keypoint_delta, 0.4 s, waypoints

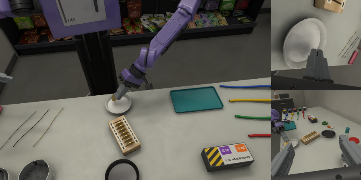R -455 444 409, 95 18 -24, -22 -12 -97, 94. L -104 643 541, -63 71 -33, -63 -71 -32, 1. Camera 692, -3 75 66, 100 5 0

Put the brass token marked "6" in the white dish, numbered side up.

R500500500 L500506500503505502497498499
